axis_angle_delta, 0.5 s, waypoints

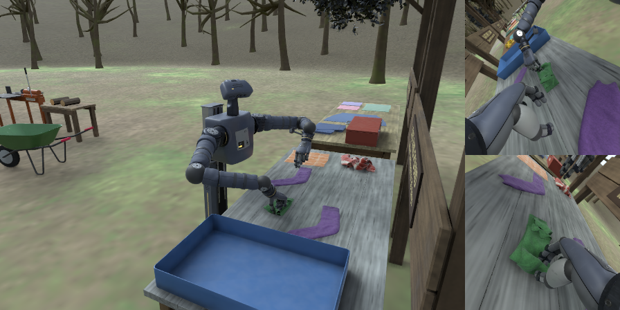R 469 -197 819, 1 3 -100, 18 98 3, 12, tips 14 33 125, 24 60 125, 7 58 126, -10 40 66, -22 39 59. L 427 134 952, 0 -1 -100, -14 99 -1, 44, tips 15 -17 124, 24 -76 125, 6 -76 125, -10 -40 66, -22 -39 60. Base. Camera 1153 -1396 1616, -59 73 -34, 79 62 -2

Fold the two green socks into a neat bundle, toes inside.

right position: 0.0 0.3 -0.8; rotation: -0.87 0.49 0.00 0.9; gripper: 0.3; thumb: 0.1 1.0 -0.3; index: -0.1 -0.3 0.0; middle: 0.0 -0.9 -0.2; ring: 0.0 0.0 0.0; little: 0.0 -0.1 0.0
left position: 0.1 -0.1 0.0; rotation: 0.56 0.83 -0.01 0.1; gripper: 4.4; thumb: 0.0 0.0 0.0; index: 0.0 0.0 0.0; middle: 0.0 0.0 0.0; ring: 0.0 -0.1 0.0; little: 0.0 0.0 -0.1
base: 0.0 0.0 0.0
